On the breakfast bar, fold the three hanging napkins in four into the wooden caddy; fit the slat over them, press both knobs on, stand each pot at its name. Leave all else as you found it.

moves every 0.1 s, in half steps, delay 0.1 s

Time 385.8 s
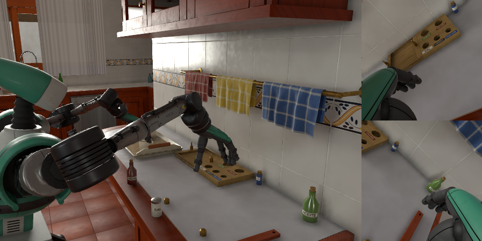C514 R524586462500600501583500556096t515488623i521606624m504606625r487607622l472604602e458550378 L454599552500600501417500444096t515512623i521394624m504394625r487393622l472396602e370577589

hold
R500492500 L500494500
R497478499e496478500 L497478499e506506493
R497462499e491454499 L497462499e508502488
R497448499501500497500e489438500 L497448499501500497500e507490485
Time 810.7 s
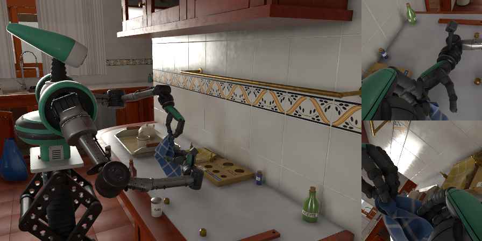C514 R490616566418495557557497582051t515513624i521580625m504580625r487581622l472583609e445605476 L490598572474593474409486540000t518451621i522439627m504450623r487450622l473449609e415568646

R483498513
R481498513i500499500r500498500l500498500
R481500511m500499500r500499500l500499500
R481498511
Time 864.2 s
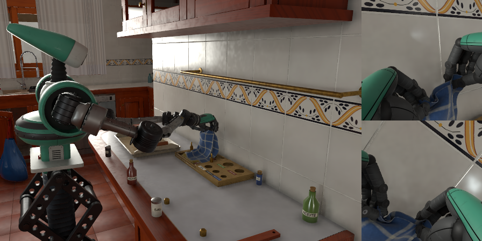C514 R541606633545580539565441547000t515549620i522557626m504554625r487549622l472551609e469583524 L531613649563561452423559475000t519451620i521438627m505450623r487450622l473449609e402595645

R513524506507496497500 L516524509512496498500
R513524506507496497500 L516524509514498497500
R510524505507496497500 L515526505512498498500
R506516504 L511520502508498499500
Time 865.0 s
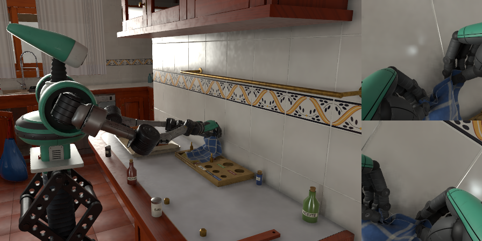C514 R545614635545576546562436545000t515549620i522557626m504554625r487549622l472551609e466588528 L536621652566565462426564481000t519451620i521438627m505450623r487450622l473449609e411590638

hold
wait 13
L499500498
R497500497500498500500 L497502499504500499500
R492502495502496499500 L497504497506500500500
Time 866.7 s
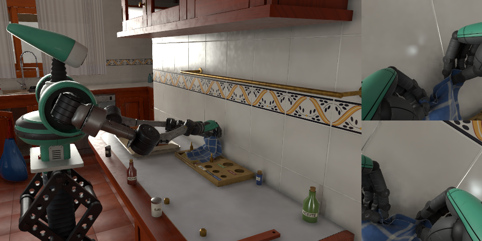C514 R545614635546576546562436545000t515549620i522557626m504554625r487549622l472551609e466588528 L536622652566565462426564481000t519451620i521438627m505450623r487450622l473449609e411590638

R482506492504492499500 L493504498513498500500
R476508488506490500500 L492506495516498498500
R473512484506488500500 L489510493517498500500
R474512486504488500500 L487508494515498501500
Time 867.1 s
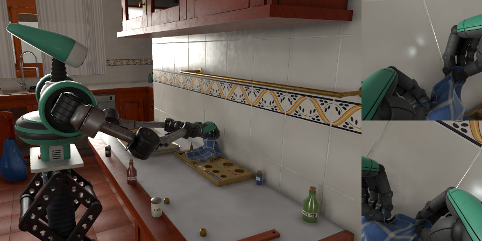C514 R541615633543574551559434547000t515549620i522557626m504554625r487549622l472551609e466590524 L535623651567568469426566487000t519451620i521438627m505450623r487450622l473449609e407594639

R474514488502490499500 L485508493515498501500
R474514488500490500500 L485508493513500501500
R475514486501492502500 L485506493511500502500e475510520
R476516488501492502500 L484506491511498502500e473506525
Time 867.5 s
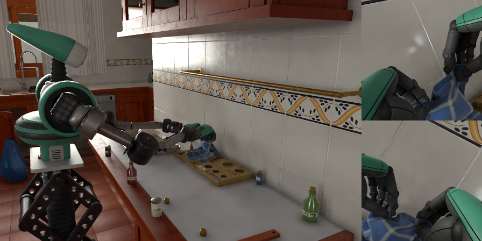C514 R536618631540574555555433550000t514549620i522557626m504554625r487549622l472551609e465593517 L532625650566571477426566493000t519451620i521438627m505450623r487450622l473449609e402598642

R476518488501492502500 L482508492510498503500
R476516488499492503500 L482508492509500501500
R478518487499494503500 L482510492507498502500
R479518489499494503500 L481510490508498504500
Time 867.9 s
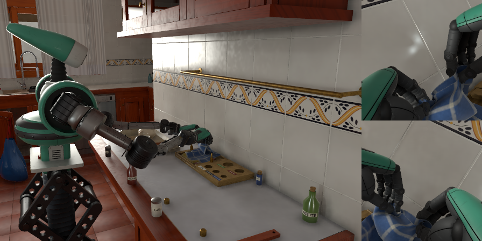C514 R531622629536574557553434553000t514549620i522557626m504554625r487549622l472551609e465595512 L528627648565574482425566497000t519451620i521438627m505450623r487450622l473449609e397599646

R479520489 L482512492508498504500
R479520489501496502500 L482512492507498502500
R479522489501494504500 L481516490507498502500e480516499
R481520490 L481516490e481524490
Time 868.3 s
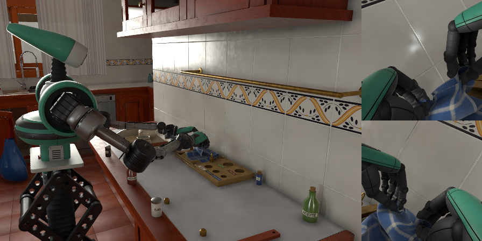C514 R526626627533575558552435555000t514549620i522557626m504554625r487549622l472551609e463597509 L524630646564575487424565499000t519451620i521438627m505450623r487450622l473449609e392599651

R486518490499496503500 L486514492503498501500e486520490
R492510495 L492508496503498501500e492512495
R497502497 L496502500e497506497
hold
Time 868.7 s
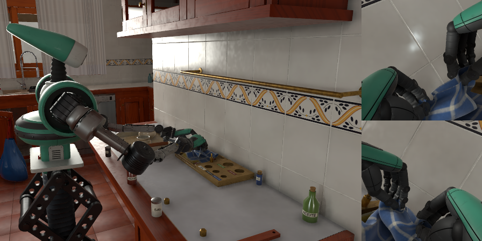C514 R524629625530576558552436556000t514549620i522557626m504554625r487549622l472551609e462598507 L522633645564576490423564500000t519451620i521438627m505450623r487450622l473449609e389603649

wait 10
L500500500
R497502499 L497502499
R495504498 L495504498
R490508495502500499500 L492506496502500499500
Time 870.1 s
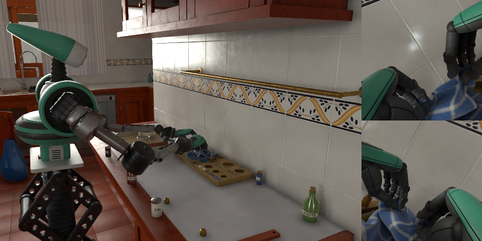C514 R524630625530576558552436556000t514549620i522557626m504554625r487549622l472551609e462598507 L521633645564576490423564500000t519451620i521438627m505450623r487450622l473449609e389604649

R487510494 L488510496
R485512493502500499500 L485512495501498497500
R485512493501500497500 L485512495
R487510494 L490510495501498497500
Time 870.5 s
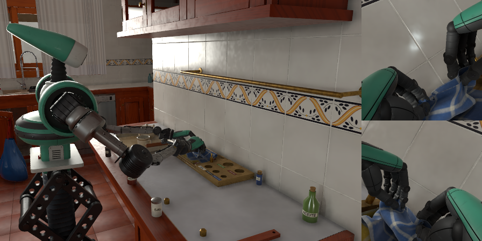C514 R521632624531575559552435556000t514549620i522557626m504554625r487549622l472551609e460601506 L519635644564576491424565500000t519451620i521438627m505450623r487450622l473449609e386606648

R492506496 L495504498
L497502499
L500500500
hold
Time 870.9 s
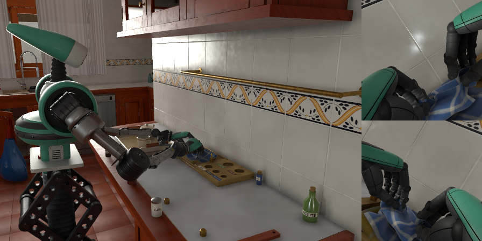C514 R520633624531575559551435555000t514549620i522557626m504554625r487549622l472551609e458604505 L518636643565575491425566500000t519451620i521438627m505450623r487450622l473449609e385608647

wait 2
Rt505525486i498478490r500501500l500501500 Lt501476486i498526489l499499500
Rt503512493i498487494m500498497r500506500l499506500 Lt499489494i499517493m500499500r500494501l499494500
Rt501490502i499502499m500508500r500513500l499514501 Lt497510502i499503497m499488502r500486501l499487500
Rt501478504i500509500m500513501r500515500l500517500 Lt495522504i498495498m499483502r500482501l500483500
Rt501475504i500510499m501513501r501510499l501512500 Lt495525504i498494499m499484502r500488499
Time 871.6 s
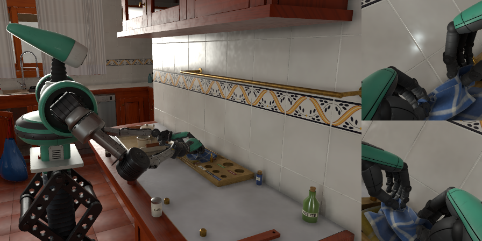C514 R520633624531575559552435555000t514546621i521559626m504558624r487558622l471560610e458603505 L518636643565575491425566500000t519454621i522439626m504444624r487441622l472440610e385608647

Rm500508501r500508500l501507499 Lt497519503r500494499
Rt500494501i500503500m500502500 Lt499507500i500497500m500497500
Lt500501500
Rt500502500r500501500 Lt500498500m500501500
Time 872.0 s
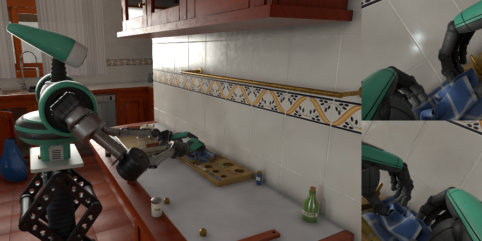C514 R520633624531575559551435555028t515525624i521568625m504568626r487568622l472570609e458603505 L518636643565575492425566500028t515475624i521433625m504432625r487432622l472430609e385608647

hold
Lt500499500
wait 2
R495496498 L494496496
R488492496 L489492493
R477486489 L479486489
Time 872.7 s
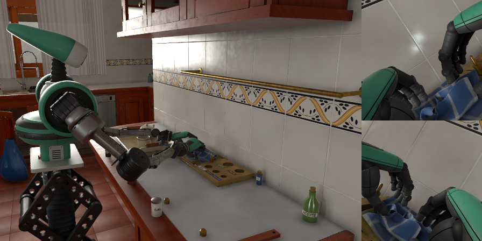C514 R519633623531575559552435555026t515526624i521567626m504568625r487568622l472570609e458603504 L517636643565575491425566499026t515474624i521432625m504433625r487432622l472430609e384608646

R471478485e501494470 L470480488m500499500
R468474484e505490468 L467474487
R469470486t500499500 L469470486l500499500
R472470487 L472470487
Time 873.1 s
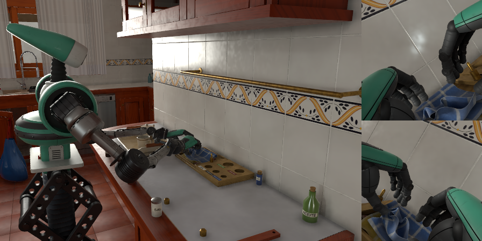C514 R513628620532574559551434555026t515526624i521567626m504568625r487568622l472570609e458603499 L511631640566575491425566500027t515474624i521432625m504432625r487432622l472430609e379613643

R474468486i500501500r500501500 L474468486t500501500r500499500
R474466488 L474466488
R477466489 L477466489
R484472491 L482472492
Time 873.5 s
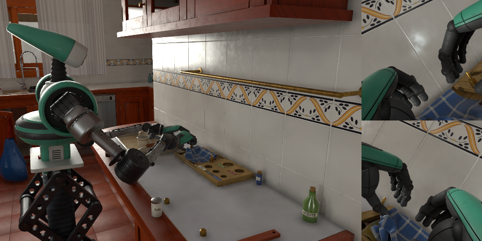C514 R508622618531574559551435555027t515525624i521568626m504568625r487569622l472570609e458601494 L506624638566575491425566499028t515475624i521432625m504432625r487431622l472430609e373616641

R490482495 L489482493
R495492498
L500498500
hold
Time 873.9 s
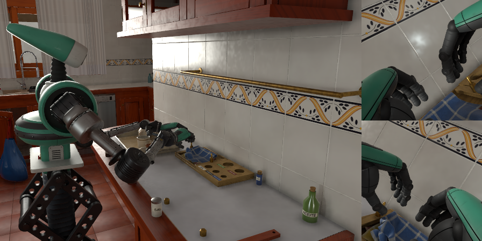C514 R505619617531575559551435556027t515525624i521568626m504568625r487569622l472570609e459599491 L504621636566575491425566499028t515475624i521432625m504432625r487431622l472430609e372617640

hold
R503498497 L502500499501498502500t500499500i500499500r500501500
R508496493499502503500 L504502499500496506500t500497500i500502500m500503500r500503500l500503500
R517496487496506506500 L507508497497494510500t501496499i500501500m500501500
R522496483493508509500 L512510498497492514500t501488497i500506499m500503499r500505500l500505500
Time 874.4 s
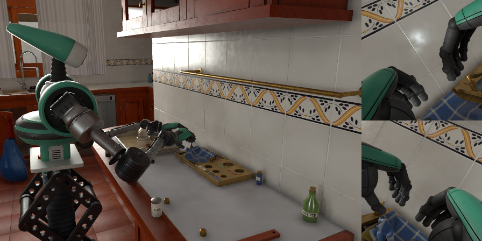C514 R506618616531575558553436555027t515525624i521568626m504568625r487569622l472570609e459599491 L504622636564577492423564498025t515473624i521433625m504433625r487433622l472431609e373617639

R523496481491508510500 L514510497496490517500t500497500i500503500m500504500
R524496478491506510500 L514510497496490517500t500499501i500503500m500505500r500505500l500505500
R522496479491506510500 L512510498495490515500t499502502i500502501
R524494478491508510500m500501500 L512510498497490514500t500498500i500503500m500505500r500504500l500504500e525492497
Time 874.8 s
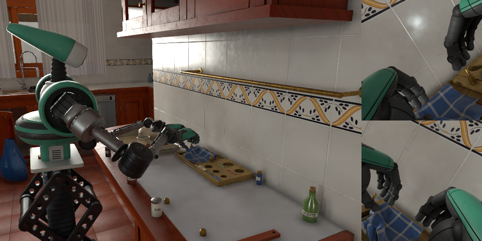C514 R511618611528581552560443556027t515525624i521568626m504568625r487569622l472570609e463594490 L507624636555583494417554491016t515468624i521437625m504438625r487438622l472436609e378618634

R525494480490508508500 L514510497497488516500t500496500i500504500r500503500l500503500e525486510
R525496480490508508500 L514510497496488517500t500495500i500505500m500505500r500505500l500505500e526482514
R525496480491508510500 L514510497496490517500m500505500r500505500l500506500e526482514
R522494479493508509500 L512510498497492514500t500496500i500505500m500505500r500505500l500506500e525480516
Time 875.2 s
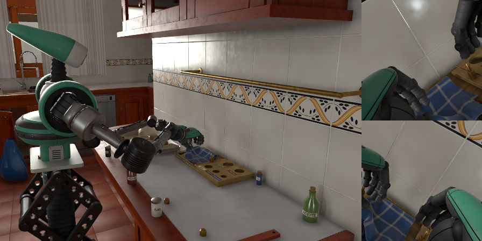C514 R516617607526586545567451556028t515525624i521568626m504569625r487569622l472570609e465589489 L509627635546589495412544482007t515464624i521442625m504443625r487443622l472441610e383616634

R516496486494506507500 L510508498498492511500t500495500i500505500m500505500r500505500l500505500e520484514
R509498490495504504500 L506502500498494507500i500505500m500504500e512488510
R505498496 L502500499t500495500i500505500
Lt501492497i500505498m500503499
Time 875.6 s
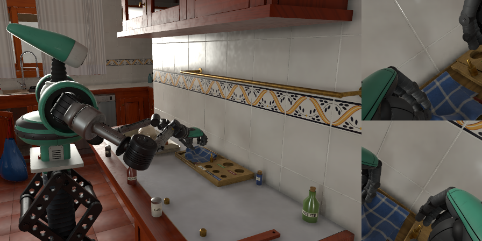C514 R519617604523588540571456555028t515525624i521568626m504569625r487569622l472570609e467586489 L511629635540592496410538477000t515460625i521447626m504449625r487448622l472447610e387612637

Lt502480491i499511495m501506497
Lt503476489i498513494m501506497
L500500500t502487495i499509497m500503498
L501504502t501497499i500504499m500501500
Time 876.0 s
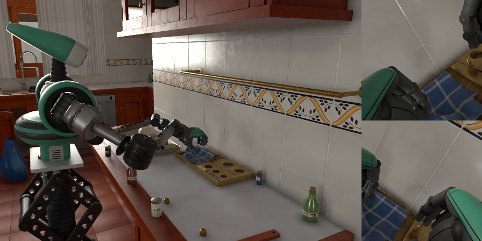C514 R519617604523589540571456555028t515525624i521568626m504569625r487569622l472570609e467586489 L511628635540592496410538477000t515455623i520447626m504451625r487449622l472447610e387612637

L501506504t501500500i501503499m499500500
L503512507
L502516510t500499499m500501500
L497518510m501500500
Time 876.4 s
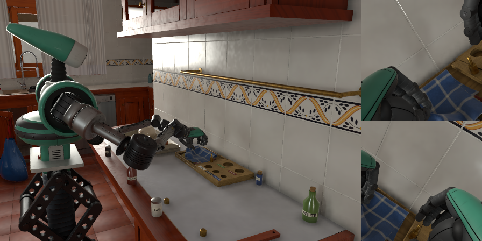C514 R519617604523588540571456555028t515525624i521568626m504569625r487569622l472570609e467586489 L512630637540592496410538477000t515457624i522447626m503450625r487449622l472447610e387612637

L494518507m501501500r500504500l500502500
L491518503t502484494i499509496m501504498l500504500
L488516502t504471486i498517493m501508496
L485514501t505465480i498521490m501510494
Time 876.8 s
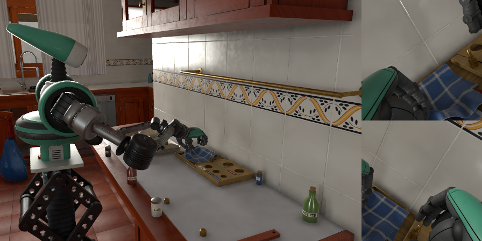C514 R519617604523588540571456555028t515525624i521568626m504569625r487569622l472570609e467586489 L510634638540592496410538477000t515455623i522448625m504451625r487452622l472450610e386613637

L484512502
L485512501
L486510503t504469481
L489510506
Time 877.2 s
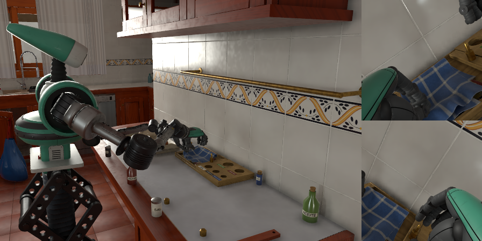C514 R519617604523588540571456555028t515525624i521568626m504569625r487569622l472570609e467586489 L507637638540592496410538477000t516453622i520447626m508451625r487453622l472451610e383614638

L488510509
L488508509
L490506508
L494500507
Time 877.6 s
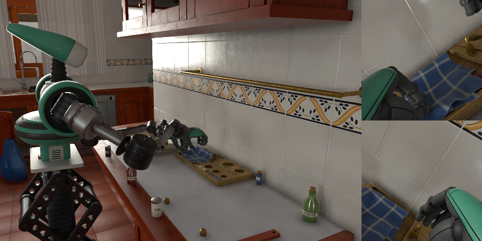C514 R519617604523588540571456555028t515525624i521568626m504569625r487569622l472570609e467586489 L505639640540592496410538477000t516453622i520447626m508451625r487453622l472451610e380615638

L493494505
L495484504
L494474502
L490462502501502497500
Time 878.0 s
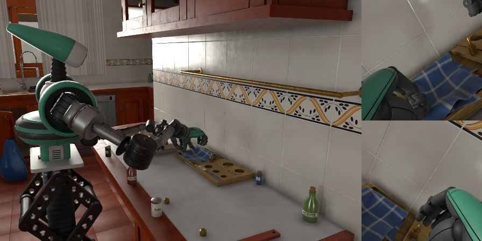C514 R519617604523588540571456555028t515525624i521568626m504569625r487569622l472570609e467586489 L504637641540592496410538477000t516453622i520447626m508451625r487453622l472451610e379615639

L486456503502504495500
L482448503503506490500
L477444500502508489500m497509494r500498500l500499500
L478454499502508489500r500496500l500496500
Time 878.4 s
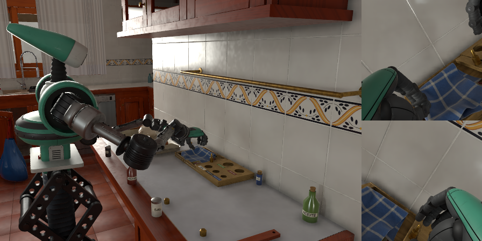C514 R519617604523588540571456555028t515525624i521568626m504569625r487569622l472570609e467586489 L501627641544590496412543481000t516453622i520447626m508451625r487453622l472451610e376614642

L487468499501506491500
L494484500500504496500t506472483i499522490m501508496
R500500500 Lt504480489i500517493m501506498
Lt503488493i500512495m501503498
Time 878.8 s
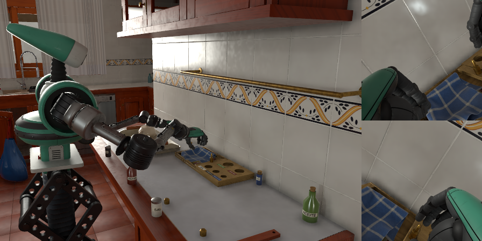C514 R519617604523588540571456555028t515525624i521568626m504569625r487569622l472570609e467586489 L498622641548587495413547484000t514451621i521447626m503451624r487449622l472447610e372614645

Lt501497498i498505498m501501500
R499500498 L502500499t499510504i497495502m501498501
R502500489500498500500e502488489 L507500497t499511504m500498501
R507502474499498503500 L517502494501496502500i500497502
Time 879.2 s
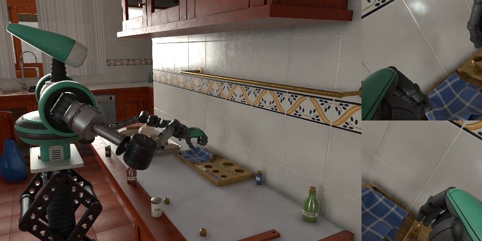C514 R519617604523589540571456555028t515525624i521568626m504569625r487569622l472570609e467586488 L499622641548587495413547484000t514445618i522452625m504451625r487449622l472447610e372614645

R516502451497496503500 L534504489503494501500t499511503i501497501
R519506435498494505500 L548508486503492503500t499511503
R520504433498494505500 L552510485503490503500t498511502m500498501
R515504443496494506500 L549512484503488503500i502497501
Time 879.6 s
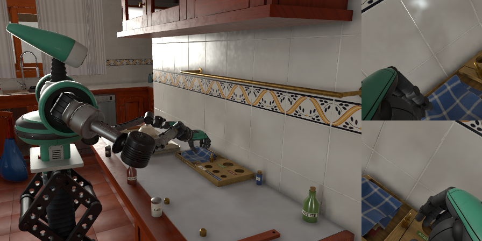C514 R522618593520590540570459558028t515525624i521568626m504569625r487569622l472570609e466581481 L506623639547588498413546481000t514447618i523451625m503452624r487449622l472447610e379614642

R512502457496494506500 L547516483503488503500t497510502e549488476
R511504466495496504500 L547518483501488504500i502495502e546482485
R508502471495496504500 L545520483501486504500i502495502e546478487
R505504474496496506500 L542524482502486506500t496509503e544478486
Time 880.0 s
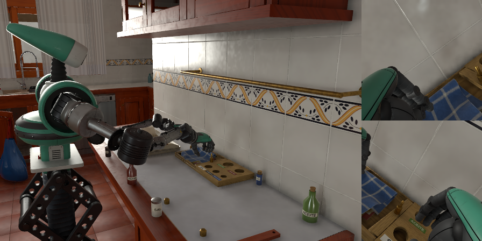C514 R525619584516591537569463562028t515525624i521568626m504569625r487569622l472570609e465576474 L516626636545589503414544474000t514448616i524453625m504453624r487449622l472447610e389611636

R508500480 L537524484503490503500e537478490
R504502483499498503500 L528526490503492501500t496509502e528482496
R503498490 L519526495e519488495
R502498493 L514528497m499496502
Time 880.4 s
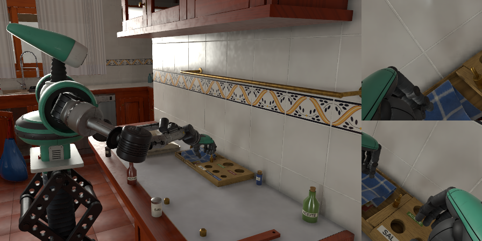C514 R526619580513592536569466564028t515525624i521568626m504569625r487569622l472570609e465574472 L523632633542590508415542469000t514449616i524452625m504453624r487449622l472447610e397607634

L510528498t496509503i502494502
R500500496 L508528499
R500500496 L506524500
L506520500
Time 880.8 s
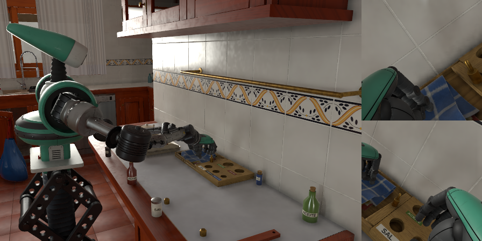C514 R526619579513592536569466564028t515525624i521568626m504569625r487569622l472570609e464573471 L526638633542590508415543469000t514449616i524453625m503453623r487449622l472447610e400606632

L508512499
R500500500 L509504501
L510500503t497502502i500501499m500499501r500504500l500504500
L511500502t500488496i497512496m501503499
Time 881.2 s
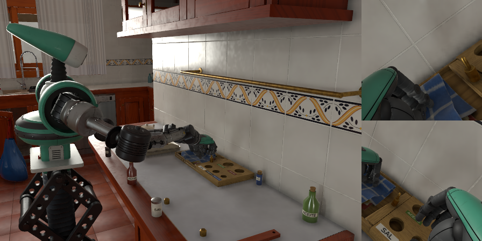C514 R526619579513592536569466564028t515525624i521568626m504569625r487569622l472570609e464573471 L527640633542590508415543469000t514451616i526447626m503453624r487449622l472447610e401606630

L513500501t502476489i496519492m501507496
L511500502t503476488i495517492m501508495
L512500504i498517491
L512500504i503518491
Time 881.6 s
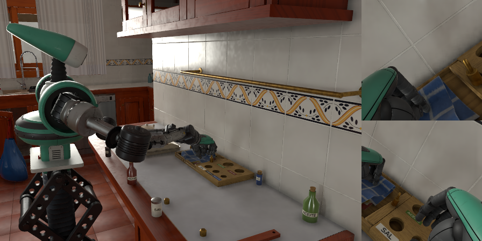C514 R526619579513592536569466564028t515525624i521568626m504569625r487569622l472570609e464573471 L530640634542590508415543469000t510445616i517451625m501450626r487453622l472451610e404604629

L514500503t507480489i503518491
L515498505t508480489
L515498505
L513500506
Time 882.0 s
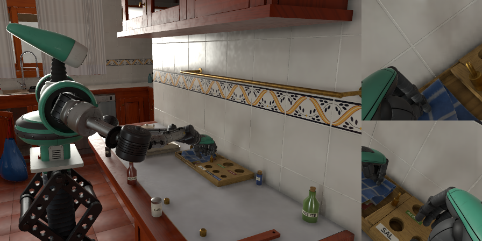C514 R526619579513592536569466564028t515525624i521568626m504569625r487569622l472570609e464573471 L533641635542590508415543469000t511443617i519452625m501450625r487453622l472451610e407601628

L510500503t508480489i500518491m504512494
L507500502i500518490
Lm504511494
Lt507480488m503511494
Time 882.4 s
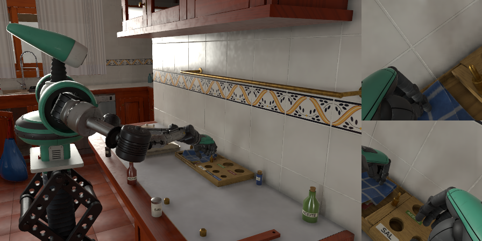C514 R526619579513592536569466564028t515525624i521568626m504569625r487569622l472570609e464573471 L535641635542590508415543469000t512442618i521452624m502450626r487453622l472451610e409599627

Li498518491
Lm501512493
Lt507482488
Lm503510495
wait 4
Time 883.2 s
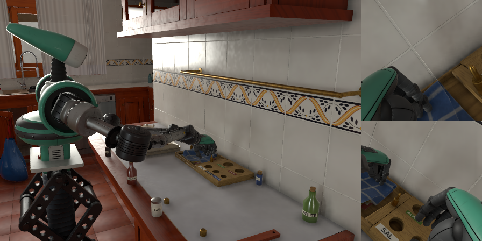C514 R526619579513592536569466564028t515525624i521568626m504569625r487569622l472570609e464573471 L535641635542590508415543469000t513441617i521452624m502452625r487453622l472451610e409598627

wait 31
L503500501
L504500500
L508500499
L512500498e516480498
L515498499e519474499
